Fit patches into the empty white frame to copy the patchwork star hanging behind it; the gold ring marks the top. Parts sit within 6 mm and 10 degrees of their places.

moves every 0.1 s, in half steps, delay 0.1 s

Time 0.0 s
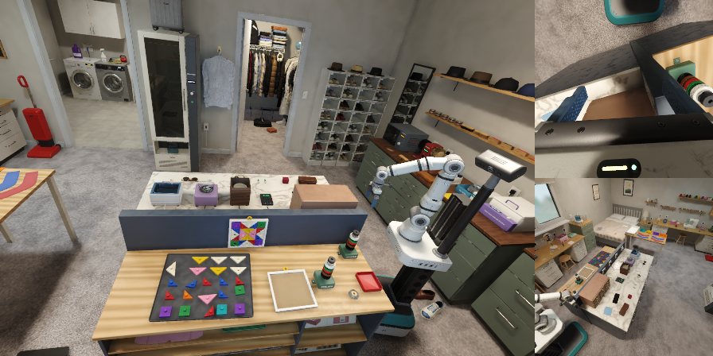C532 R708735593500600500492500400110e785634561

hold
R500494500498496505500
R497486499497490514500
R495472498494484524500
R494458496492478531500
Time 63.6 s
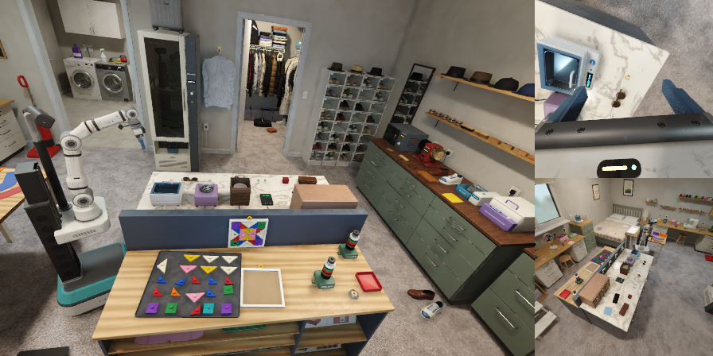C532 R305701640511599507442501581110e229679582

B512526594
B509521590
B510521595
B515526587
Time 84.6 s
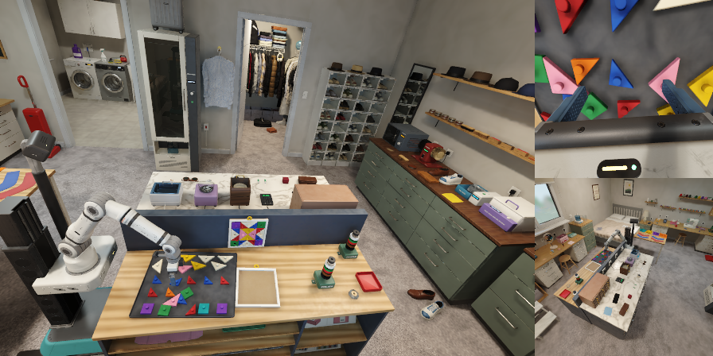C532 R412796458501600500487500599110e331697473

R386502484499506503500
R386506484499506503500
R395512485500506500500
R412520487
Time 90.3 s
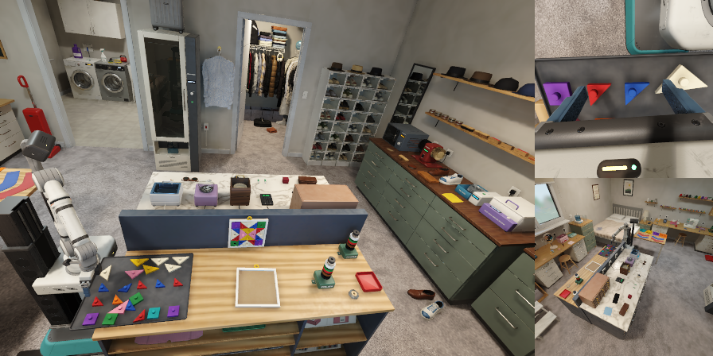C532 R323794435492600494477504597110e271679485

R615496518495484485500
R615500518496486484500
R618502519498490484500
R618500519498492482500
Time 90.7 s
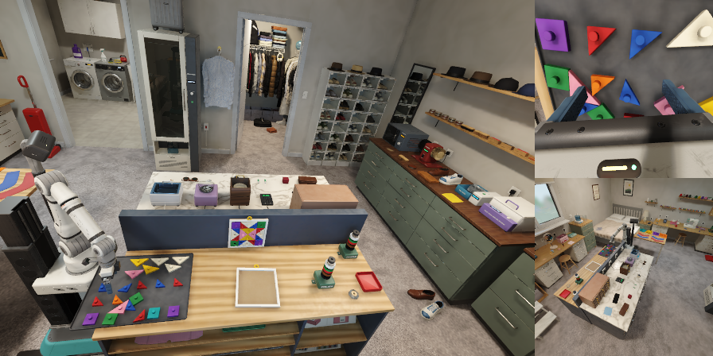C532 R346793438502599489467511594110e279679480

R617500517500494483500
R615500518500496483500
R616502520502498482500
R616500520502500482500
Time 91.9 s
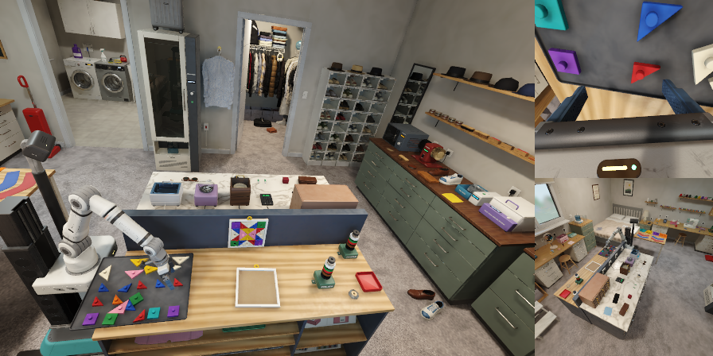C532 R417792449536593492471519594110e318689472

R616500520506506483500
R617500517507506485500
R617500517509506484500
R617500517509506484500
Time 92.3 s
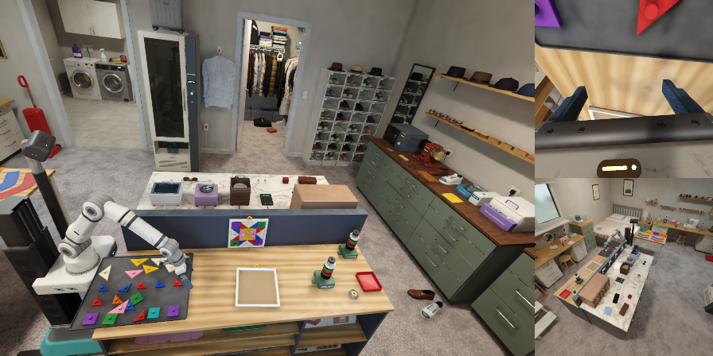C532 R440792452545589495476518596110e332698471

R615500518509506484500
R615500518509506484500
R617500517509506484500
R617500517511506483500
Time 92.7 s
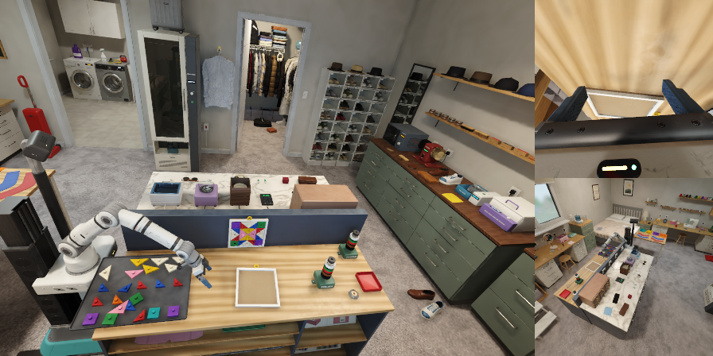C532 R464793456554584498482514597110e346709471

R617502517511506483500
R616506515511506483500
R614512516512506485500
R597524514512506485500
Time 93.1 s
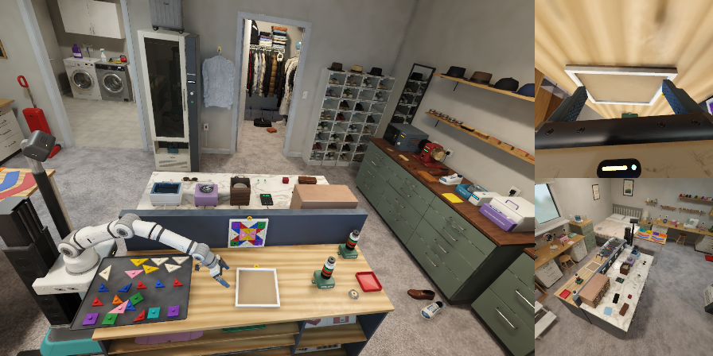C532 R487793459562578501487508599110e360728471

R574532509512506485500
R544532505510506486500
R523528500509506488500
R508516499
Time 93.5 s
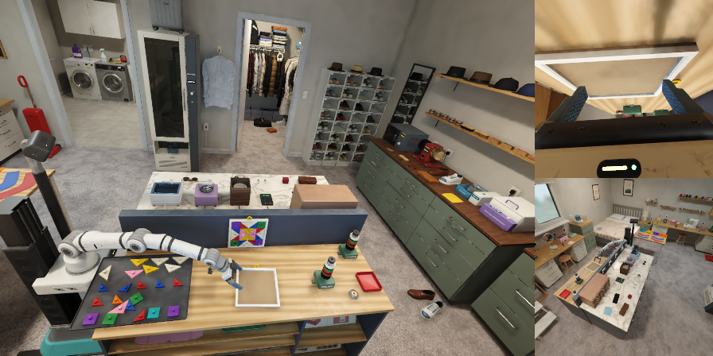C532 R503799461569572505491502600110e370749471

R502506499
R500502500
hold
hold
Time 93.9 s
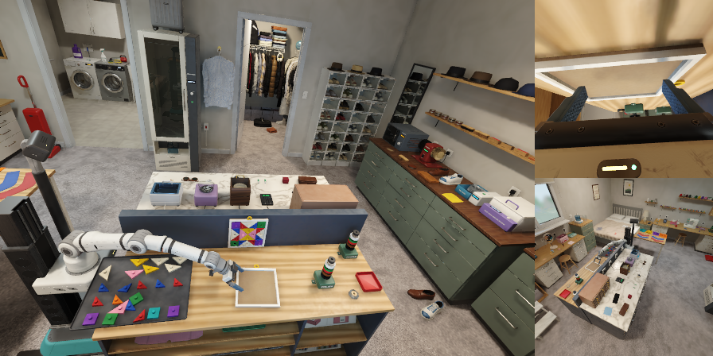C532 R504801461571570505493500600110e370750471

R498510501
R496522501500498500500
R496530501
R497528499
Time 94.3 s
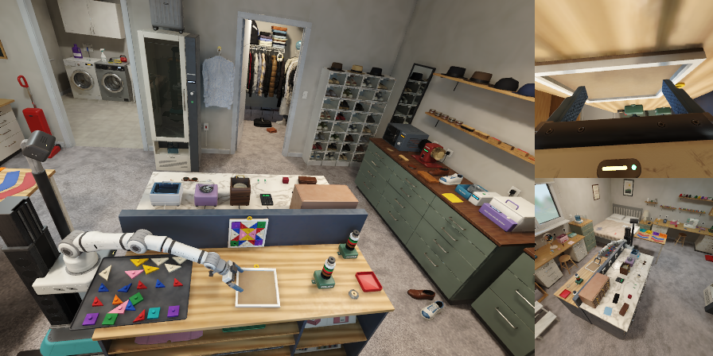C532 R503803462571570505493500600110e370750471

R496522499
R494512500
hold
hold
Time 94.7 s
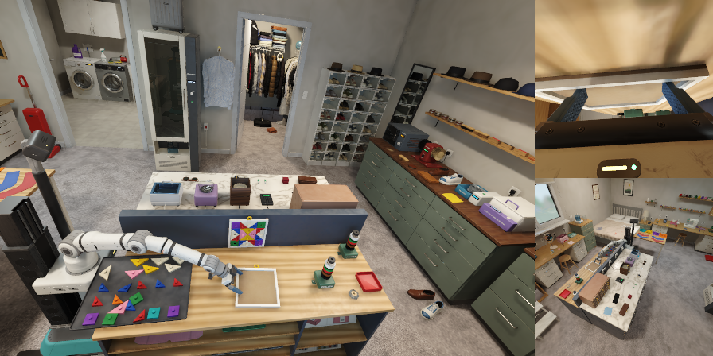C532 R503808462571570505492500600110e370750471

hold
R489500498501500502500
R475500496499500504500
R462500495498500507500
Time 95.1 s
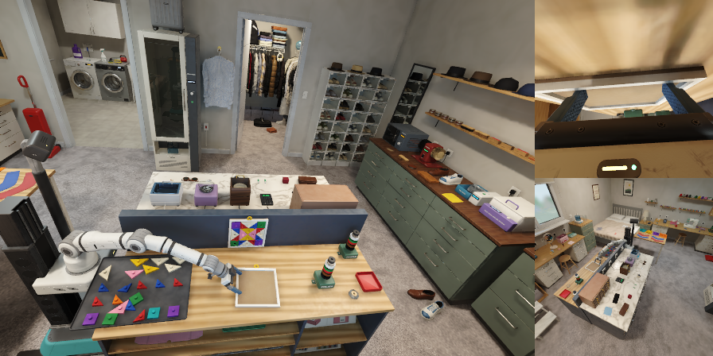C532 R501808461571570506492500600110e369748470

R454502496500500511500
R443504495499498515500
R435504496499496515500
R428504496498496518500
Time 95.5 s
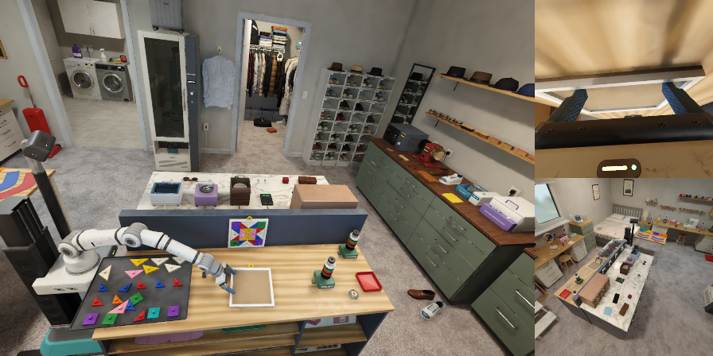C532 R492807461566575506491500600110e365738470

R428504494498498518500
R428504494498498518500
R428502494497496516500
R428502494498496518500
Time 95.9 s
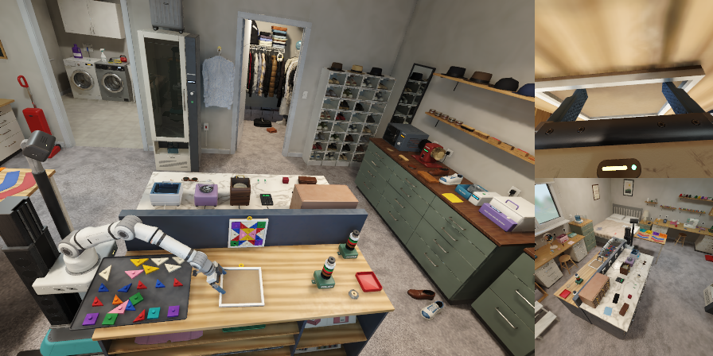C532 R478808460557582506490500599110e359727470

R430502496498496518500
R430502496498496518500
R430502496497496516500
R428504494498496518500
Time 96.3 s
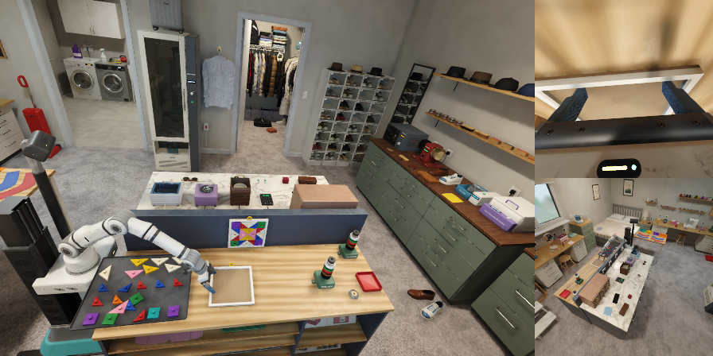C532 R464807459548588506487500599110e353718470

R426508495498498518500
R423510494499498520500
R423510494497498520500
R432510495496496518500
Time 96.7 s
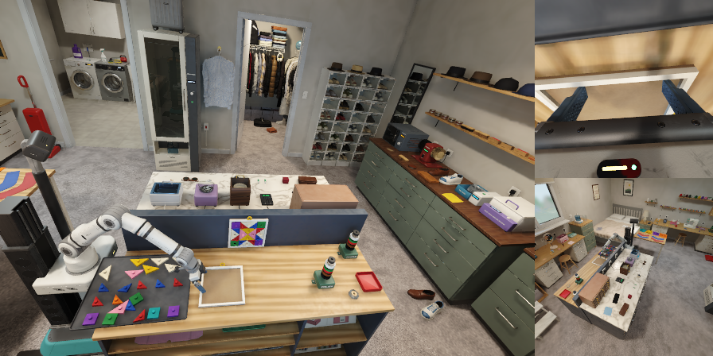C532 R451807459539592506485500599110e347711470

R445508496497498516500
R461504497500500511500
R471502498501500508500
R485500499
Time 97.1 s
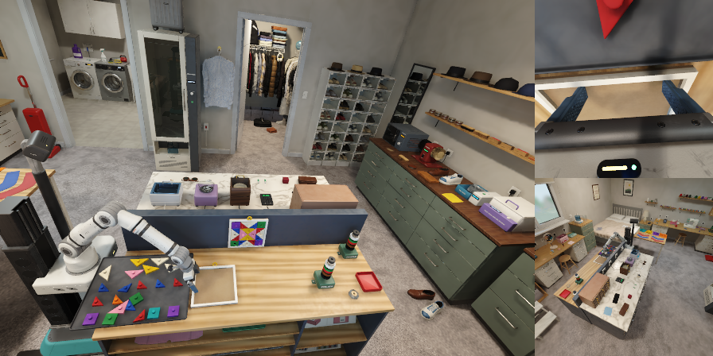C532 R442808458532595505483501599110e343707470

R497494499
R504474499
R506454498
R502462499
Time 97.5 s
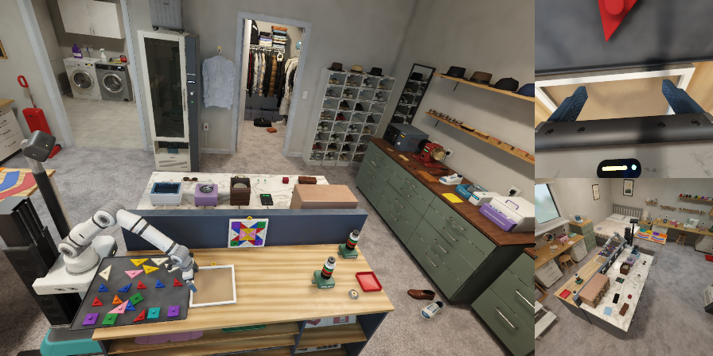C532 R441805458530595505483500599110e342706470

hold
R501500502
hold
R500498500
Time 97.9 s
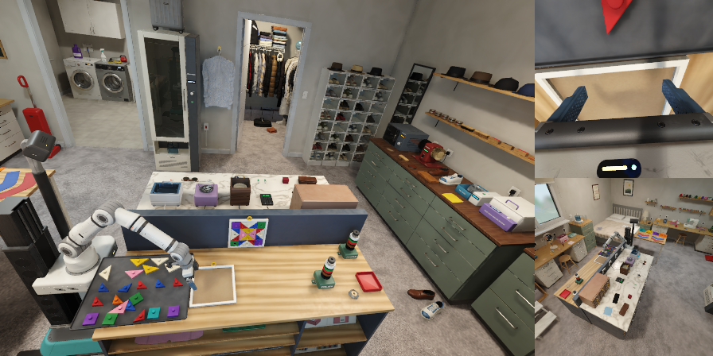C532 R441801458530595505483500599110e341705471

hold
hold
R502500499
hold
hold
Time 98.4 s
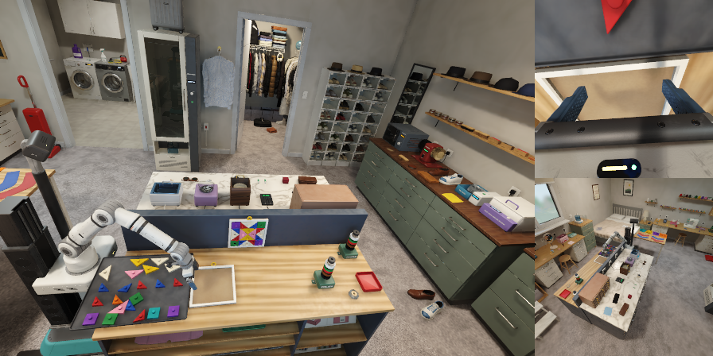C532 R441801458530595505483500599110e341705471

hold
R501488497500500500460
R499476492500502500460
R492468473499508496460
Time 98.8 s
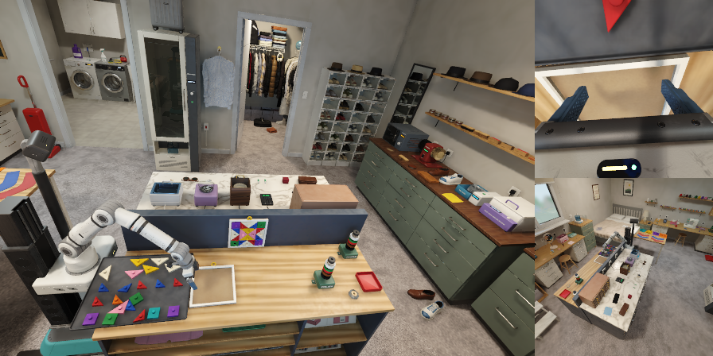C532 R442800458530595505483500599103e341705470

R483468453499516492460
R474476429498526490460
R466486412500532487460
R462494403497534486460
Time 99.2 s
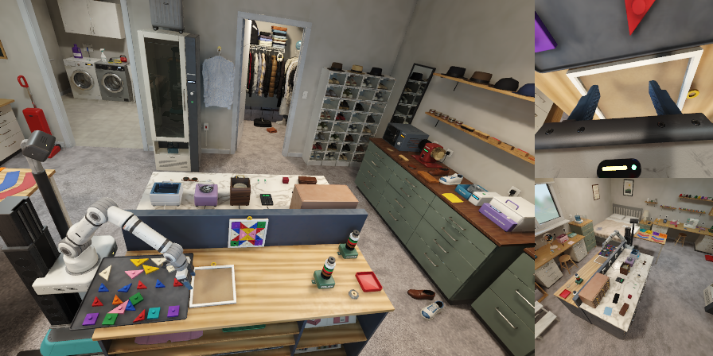C532 R438795447535594500497501600067e336701468

R462498401496536484464
R462504403496536484500
R463510405498536484500
R468518418499532485500
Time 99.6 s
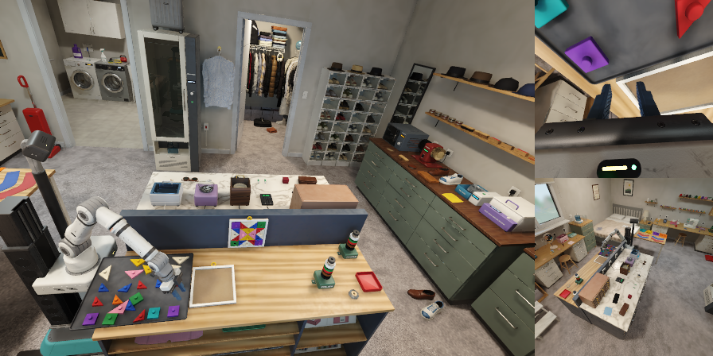C532 R430795427544589489521502598031e329696463

R477524436497528486500
R486528462497522486500
R493526481498514490500
R495516493498508494500
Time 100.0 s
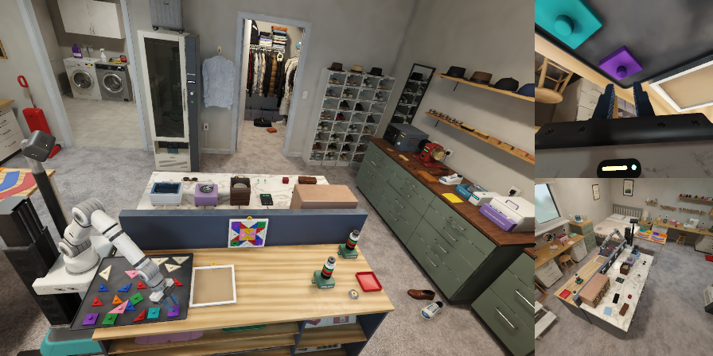C532 R425800416550584479539500592026e326696460

hold
hold
hold
hold
hold
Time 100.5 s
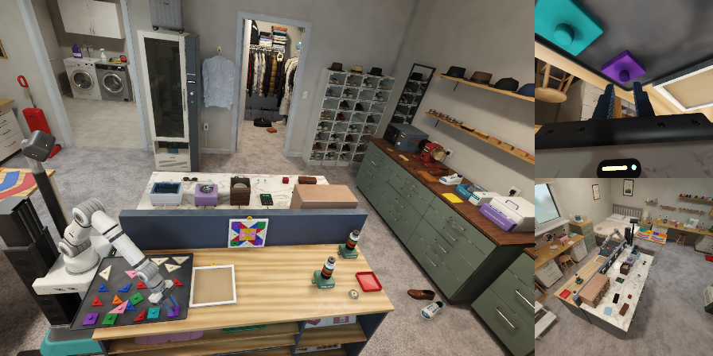C532 R425801415550583477541500591026e327696459

R500500500
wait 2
R499514503
R499526504499498498500
R501524504
R501510502
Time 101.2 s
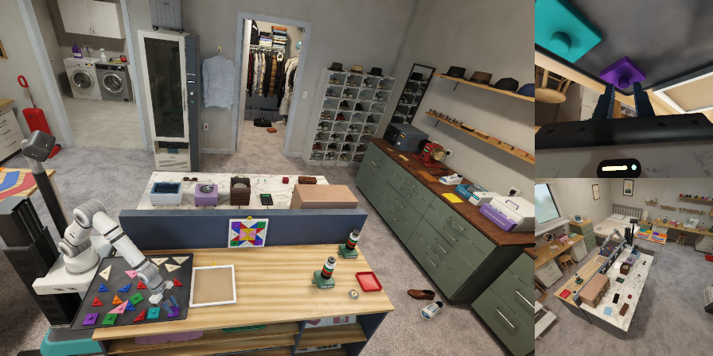C532 R425805416551583478540500592026e328697459

hold
hold
hold
R500498500500500500474
hold
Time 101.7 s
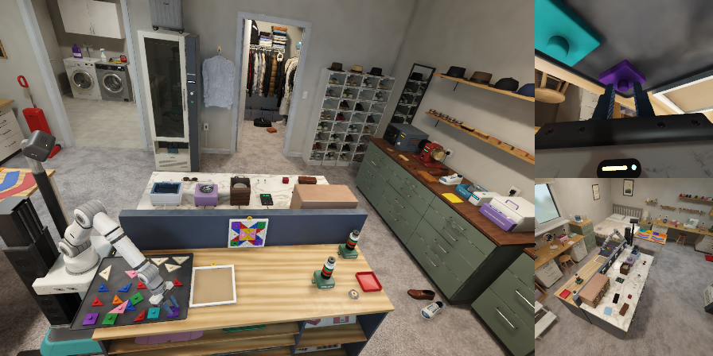C532 R425805416551583478540500592026e328698459

hold
hold
hold
hold
R500494500
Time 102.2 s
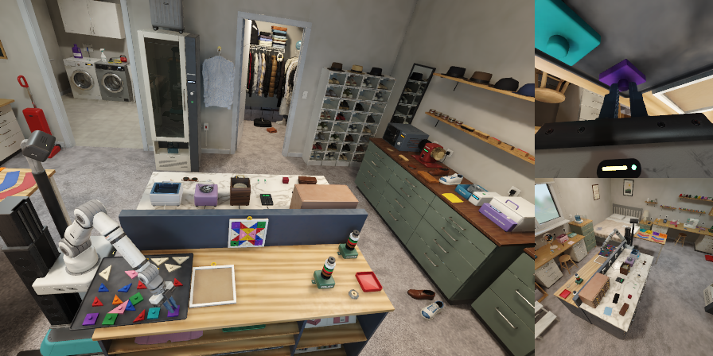C532 R425805416551583478540500592014e328698459

R499482498
R506464500
R517450506500502500500
R540448517
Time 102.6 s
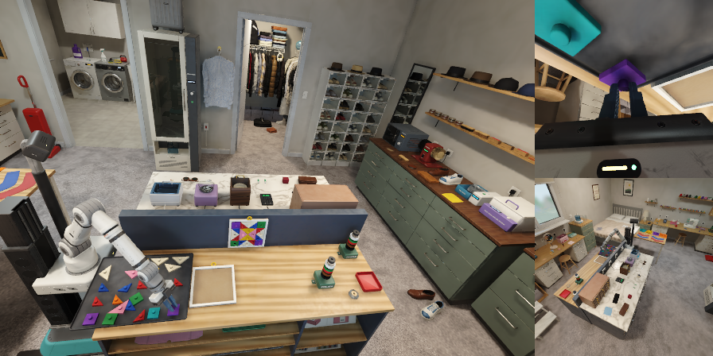C532 R426800416551583478540500592014e327696459

R570458530501498502500
R592474537
R602488541500496500500
R603494543
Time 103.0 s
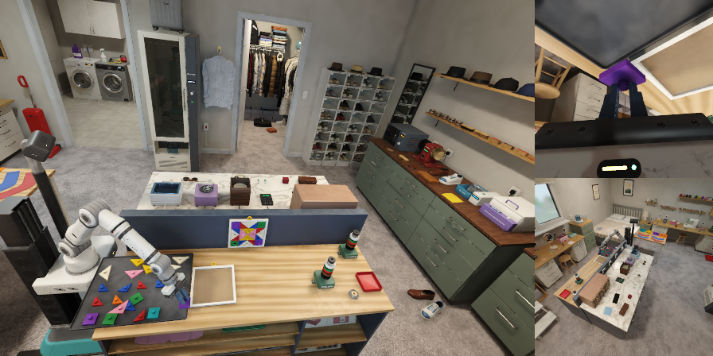C532 R441793422550584478540500592014e331699462

R602498541499496498500
R602500541
R602500541
R603500543
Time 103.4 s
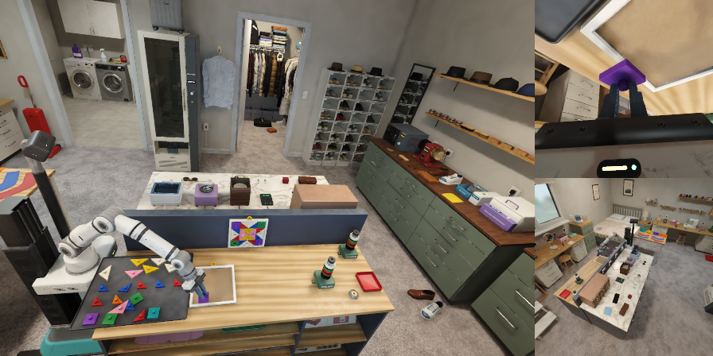C532 R461792430551583479538500593014e345710464

R605504543
R595508538500500500500
R579514531500502500500
R558516524
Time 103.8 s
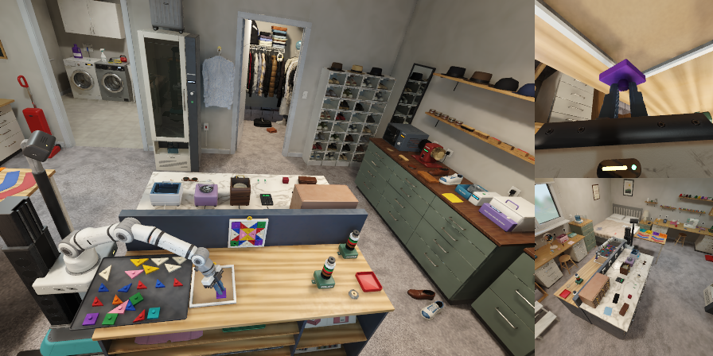C532 R481794438550584479538500592014e359728467

R537520514499504498500
R517516506
R505508502
hold
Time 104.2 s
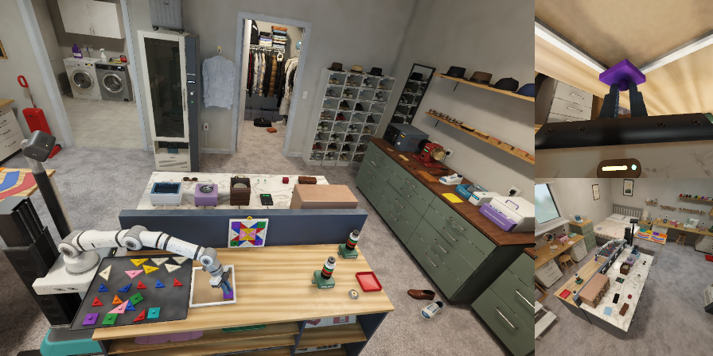C532 R488798441550584478540500592014e367741469

hold
hold
R502508499499500498500
R503518501
R503524501501500497500
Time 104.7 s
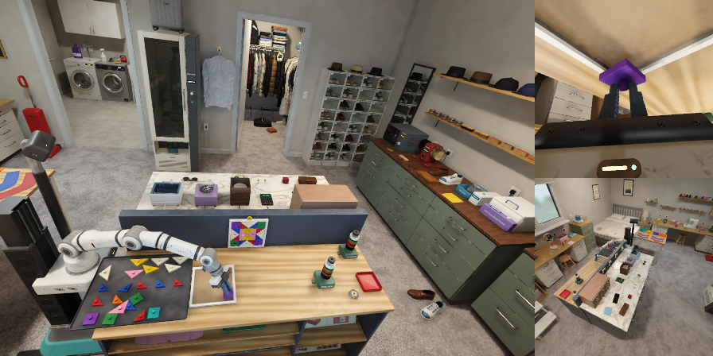C532 R488798441551583478540500592014e367741469

R502522499
R501516497
R504516499
R504512499
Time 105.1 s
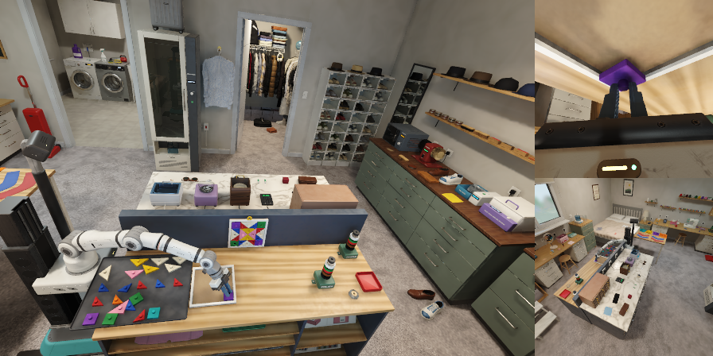C532 R489803441552583478540499592014e367742468

R502508499
R502504499
hold
hold
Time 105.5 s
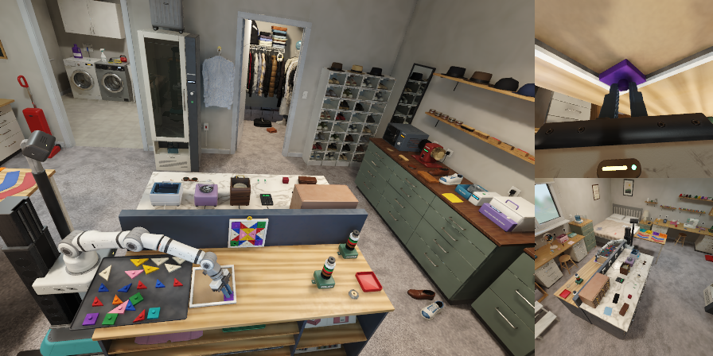C532 R489804440552583478540499592014e367744468

R502502499500500500512
hold
hold
hold
hold
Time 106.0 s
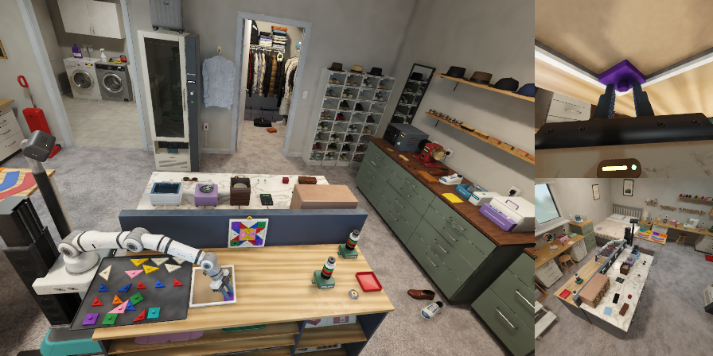C532 R489805440551583478540500592026e368745468

hold
R498492501
R497478499
R486462497
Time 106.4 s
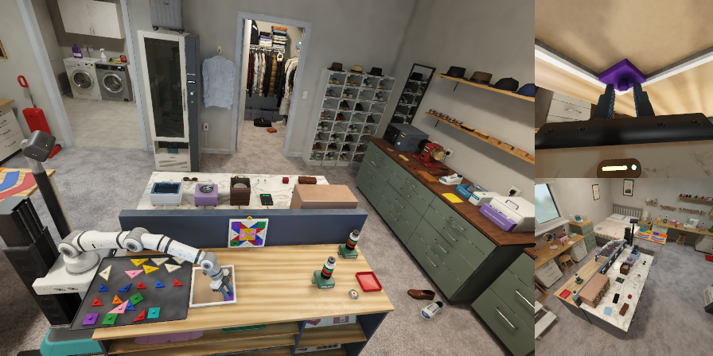C532 R489804440552583478540500592026e368744468

R468454495501502502500
R442456492501502504500
R413466489502502506500
R395480487502504506500
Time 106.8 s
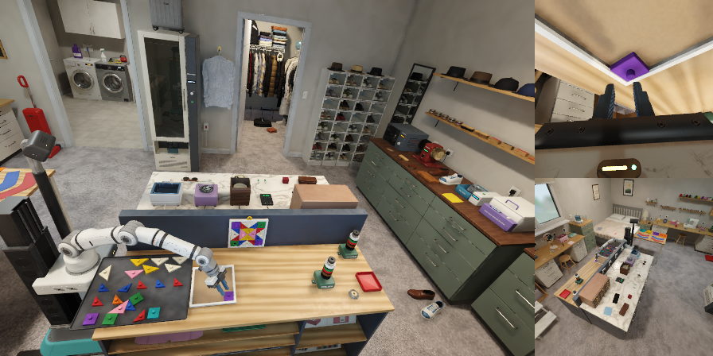C532 R481796439550584478541500591026e363733468

R386490486502504506500
R386498486502504506500
R386500486502506506500
R387500488502506506500
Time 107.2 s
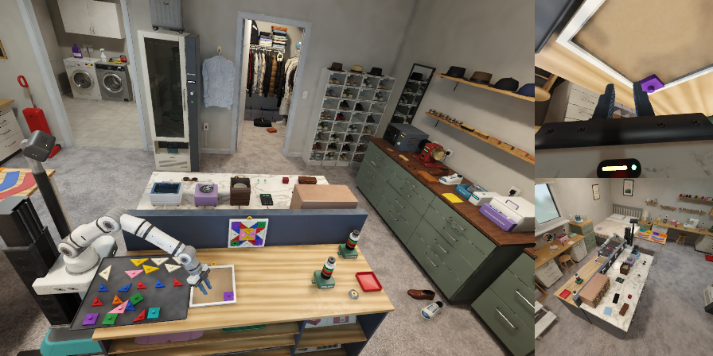C532 R459794437547585478543500590026e348712468

R387502488503506508500
R388500485503506508500
R388500485502506506500
R388500485502506506500
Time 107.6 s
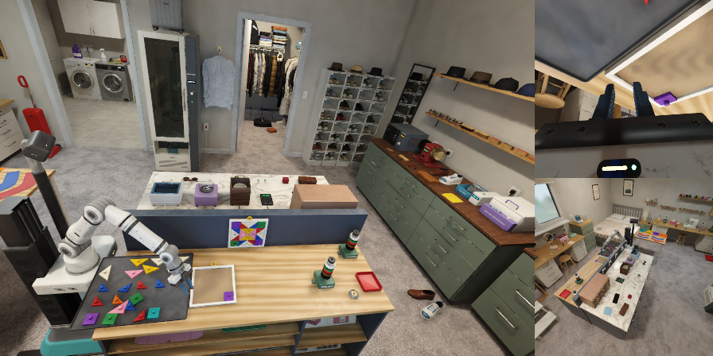C532 R436794435543587477547500588026e333699468

R389500487502508506500
R389500487502508506500
R388500485502508506500
R388500485505510507500
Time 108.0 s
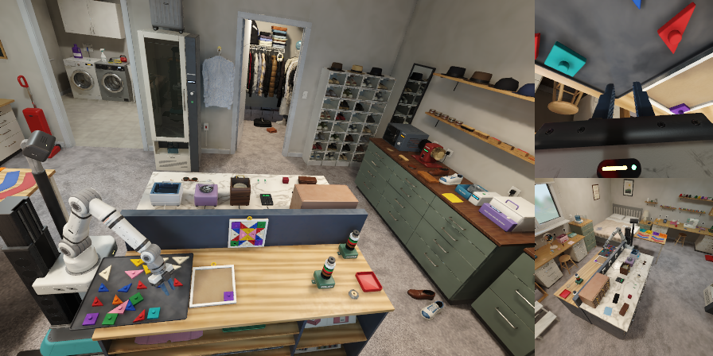C532 R413794432539589477551500586026e319690469

R389500487505510507500
R389504487502512506500
R391508487502512506500
R402516487504512505500
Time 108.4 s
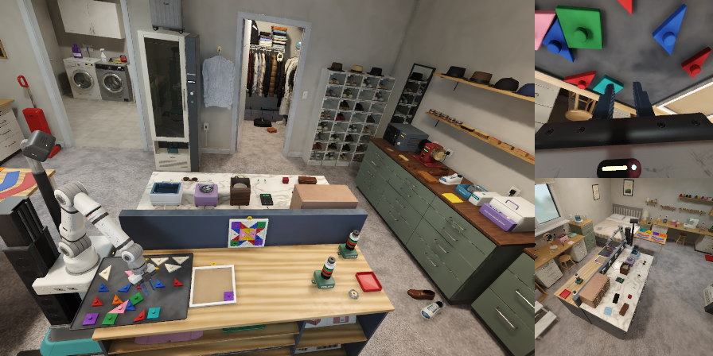C532 R391794430534591476558500582026e304684471

R419524489504510505500
R442530493502506506500
R467530497502504506500
R487524498
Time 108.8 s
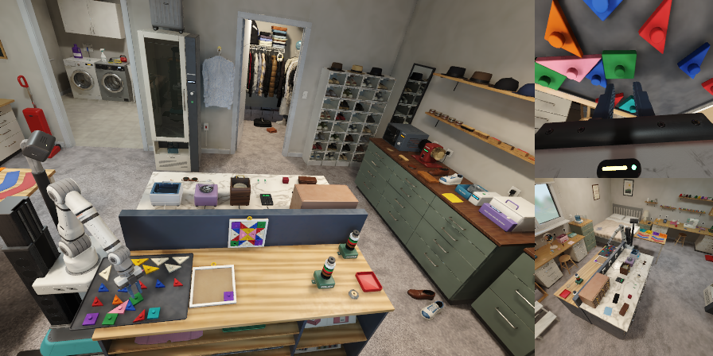C532 R376799428530592476562500578026e296681472

hold
hold
R500498500
hold
R500502500
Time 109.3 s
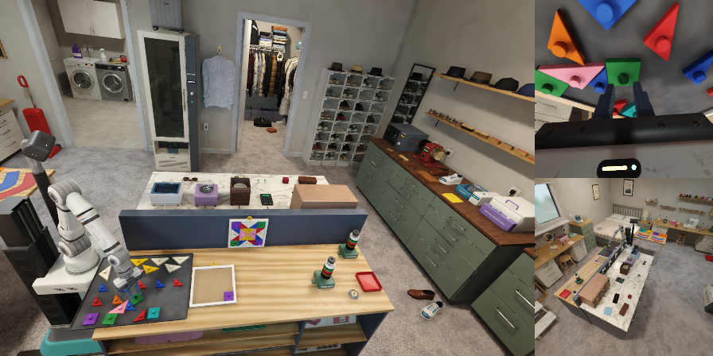C532 R375801428529593476563500578026e298682471

R500514500
R500526500501498497500
R501522502
R498510501
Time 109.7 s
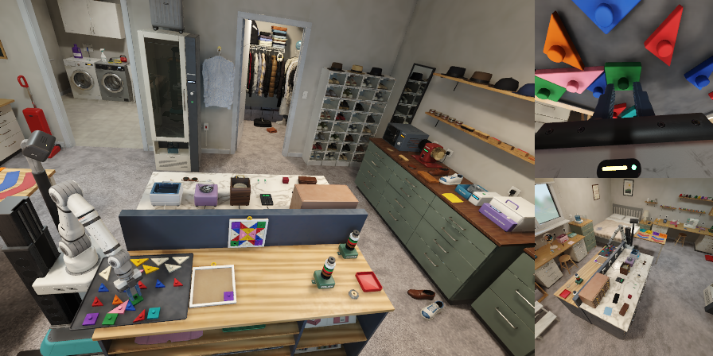C532 R375805428530593477562499578026e299682470

hold
hold
hold
R500498500500500500474
hold
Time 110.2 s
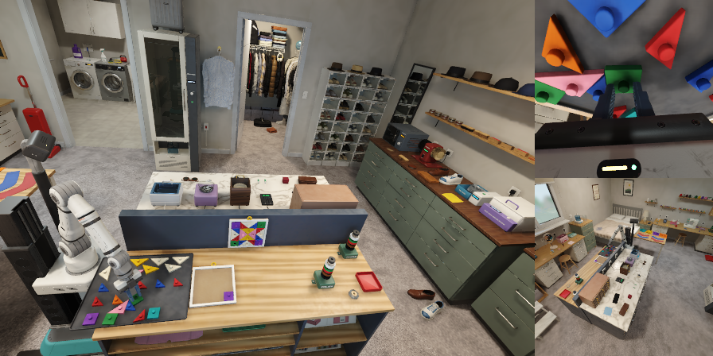C532 R375805428530592477562499578026e300683470

hold
R500500500
hold
hold
R500494500
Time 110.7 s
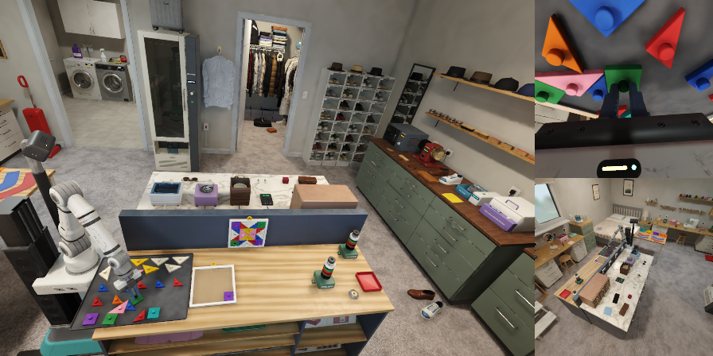C532 R375805428530592477562499578014e300683470

R500480500
R507462502500498500500
R518448508500492500500
R542450521501484502500
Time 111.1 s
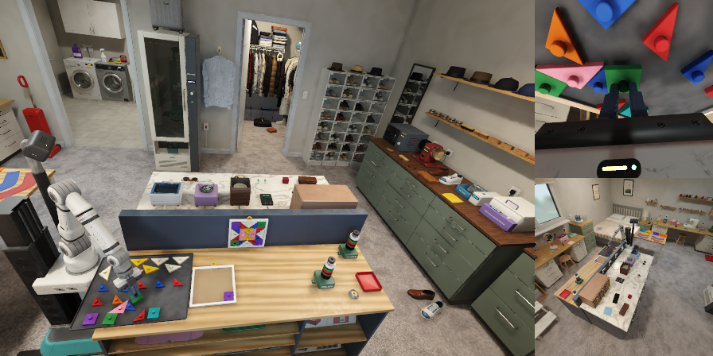C532 R375800428531592477561499579014e297682471

R572460535501474502500
R596476548501470502500
R604488551500468500500
R602496552500470500500
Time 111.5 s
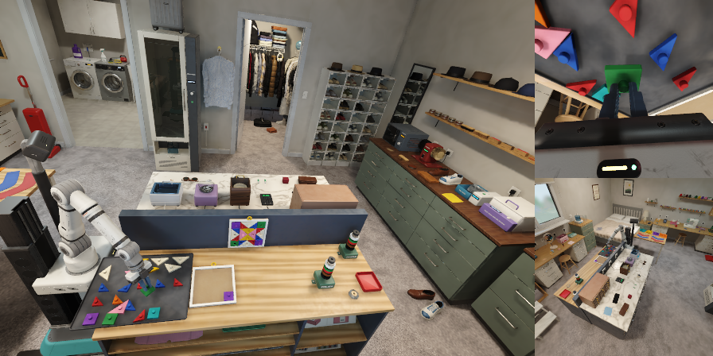C532 R391793436533593483547500588014e300682472

R604500551500470500500
R604500551502472499500
R604500551502472499500
R604498551501474497500
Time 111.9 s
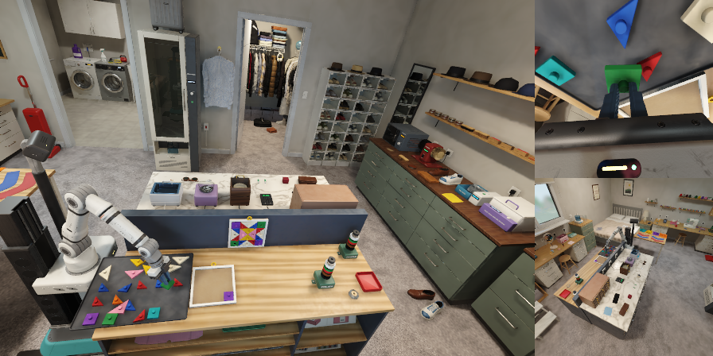C532 R412793446535593490528500596014e313687472

R605500553499474498500
R602500552500476500500
R604500551500476500500
R604498551502476499500
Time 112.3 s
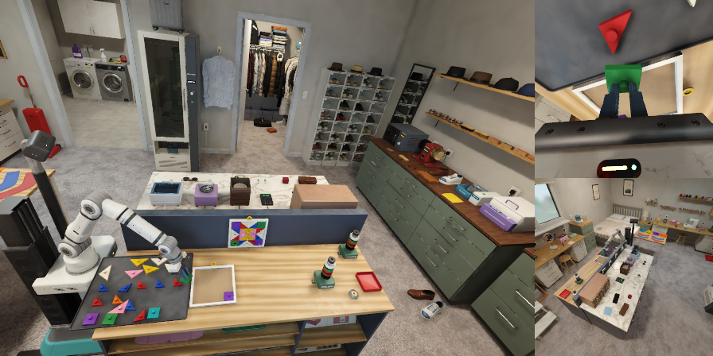C532 R433793456536593496510500599014e328694473

R604498551501478497500
R604498551499478498500
R604500551499478498500
R604502551500480500500
